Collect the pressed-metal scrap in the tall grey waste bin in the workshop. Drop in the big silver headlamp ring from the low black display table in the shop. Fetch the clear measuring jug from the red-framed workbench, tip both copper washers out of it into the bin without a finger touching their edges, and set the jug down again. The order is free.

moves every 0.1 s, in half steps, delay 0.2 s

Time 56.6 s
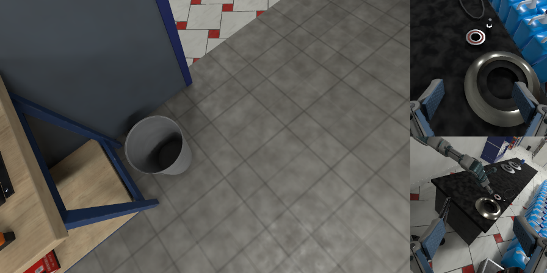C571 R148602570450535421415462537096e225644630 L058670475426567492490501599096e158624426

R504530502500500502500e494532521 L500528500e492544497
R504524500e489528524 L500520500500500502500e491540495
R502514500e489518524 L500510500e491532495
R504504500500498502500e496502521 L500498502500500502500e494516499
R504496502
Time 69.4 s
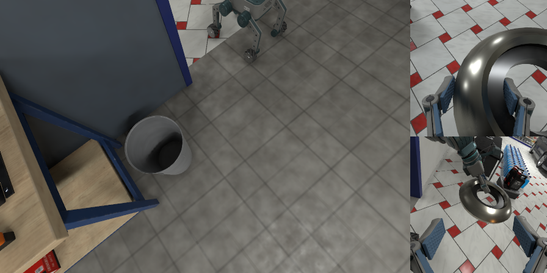C571 R491612689419534453442460571096e592653714 L419644658448568552571500571069e427629556

B456476496
B460478497
B464480497
B468482497
B472485498
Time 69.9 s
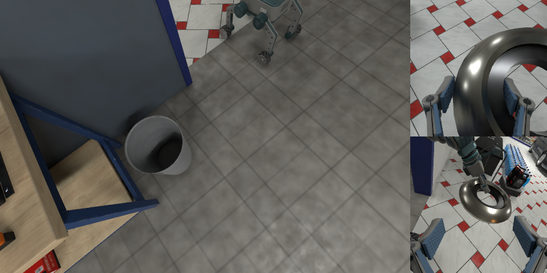C571 R519612682418534454443460572096e619653707 L446644652449568552572500570069e452629551

B476487499
B480490499
B485492498
B490494499
B494496500
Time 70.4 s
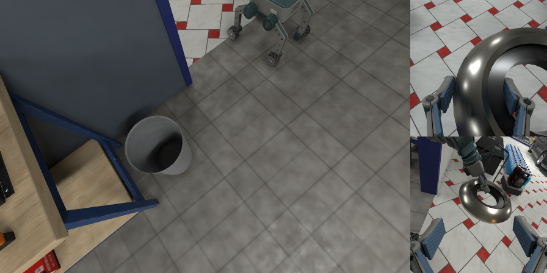C571 R534612678418534454443460572096e633653702 L462644649449568553572500569069e465629547

B497500501
B495504504
B489510510
B481516517
B474521524
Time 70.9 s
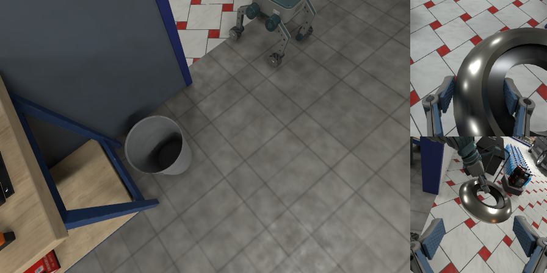C571 R536613676418534453443461572096e633653700 L464645646449569552572500570069e468629542

B467526530
B461530534
B456533539
B452536543
B449538546
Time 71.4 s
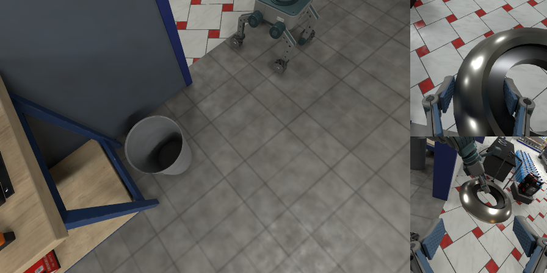C571 R530613651423534446436460566096e625653684 L460644614444568547565500576069e474629513

B446540548
B444541550
B444542550
B444542550
B446541549
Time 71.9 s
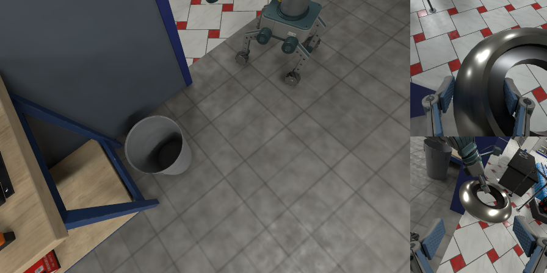C571 R525612602433534434426460554096e613653652 L463644554437568537551500586069e493629457

B447539547
B452537543
B456534540
B461530536
B466526531
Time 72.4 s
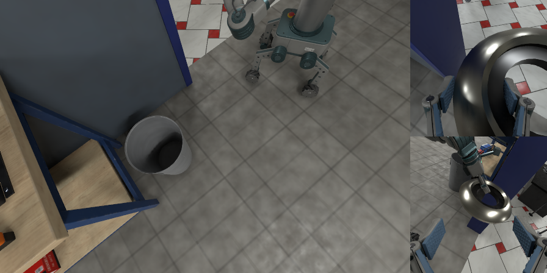C571 R529612547447535422417460539096e606653611 L477644489431568525533500594069e529629396

B472521525
B479517519
B486511513
B493506507
B500503503
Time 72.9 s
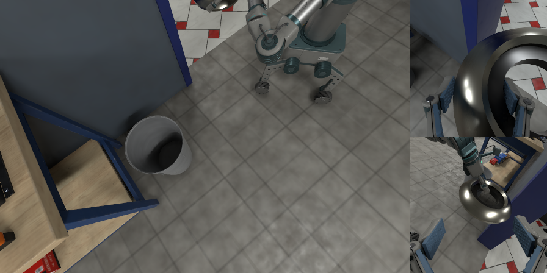C571 R535612522455535418414460531096e606653596 L489644459429568518525500597069e545629375

B506506503
B511513505
B516521508
B520527511
B524532515
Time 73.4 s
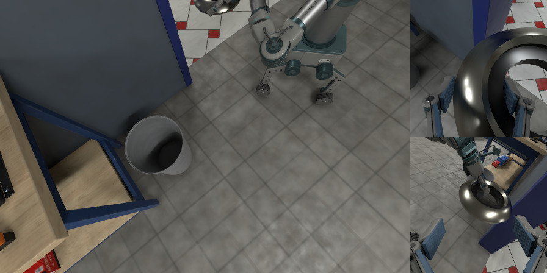C571 R533612518456534417413460529096e602653591 L488644453429568516522501597069e547629369

B527536517
B531541519
B534545521
B537549523
B539553524
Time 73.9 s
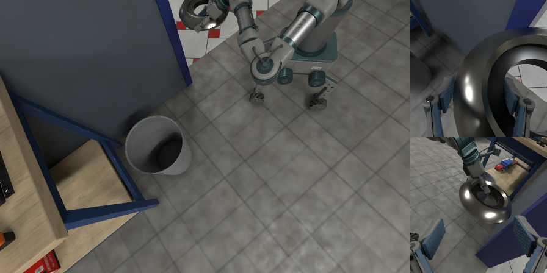C571 R511612492462534414411460523096e571653568 L471644425428568511516500599069e533629342

B541556526
B541556526
B543557527
B543558527
B542557526
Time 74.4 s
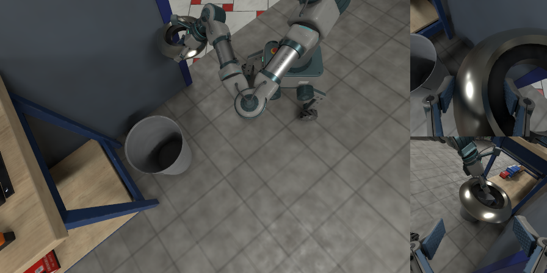C571 R483612455470534411409460515096e535653536 L449644384427568505507500600069e519629308

B541556525
B540554525
B536550523
B534546522
B531542520
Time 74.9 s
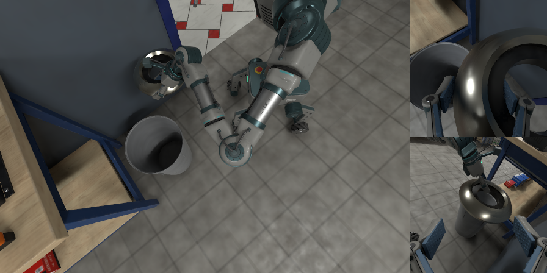C571 R458613414479534408408461506096e503653500 L431645340427568498497500600069e508629272

B528537518
B524532515
B520527512
B516521510
B511514507
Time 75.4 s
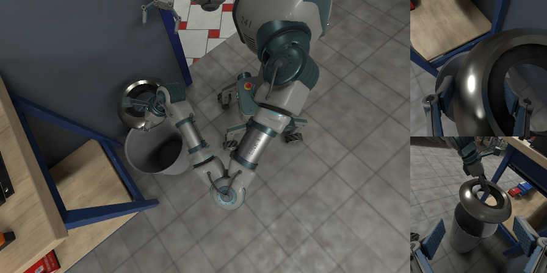C571 R444612387485535407408460500096e486653480 L422645312427568493491500600069e504629252

B506508504
hold
hold
hold
hold
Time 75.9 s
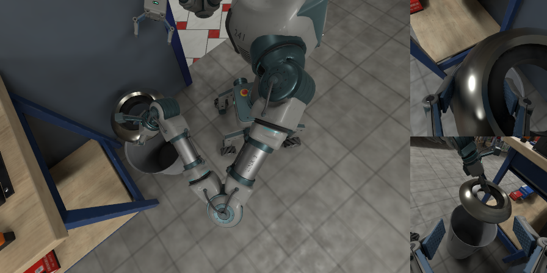C571 R440612377487534407408460498096e480653471 L419644301427568492488500599069e502629243

hold
hold
hold
hold
L500508498
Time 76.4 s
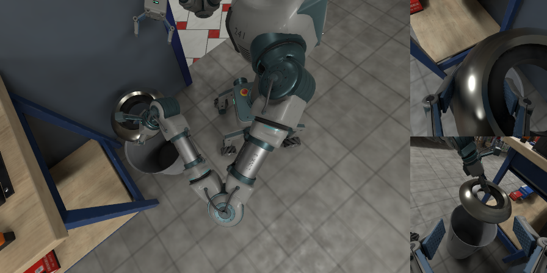C571 R440612377487534407408460498096e480653470 L419644301427568492488500599069e502629243

L493526493
L486554486502502500500
L481576480502504498500
L479590476502504498500
L477596475
